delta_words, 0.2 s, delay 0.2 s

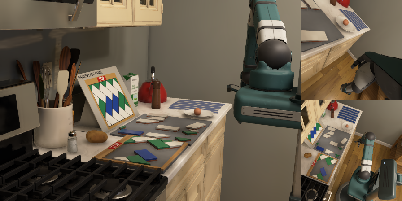R 435 471 1889, -6 98 -18, 15 19 97, 39, tips 15 10 124, 15 84 126, 7 44 74. Base. Camera 540, 1 20 98, 100 -3 0

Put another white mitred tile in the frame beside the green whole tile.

R left 122 away 44 tipaway 7 cw 2 tipleft 8 open 1t500500500i500500500m500500500 B500500500
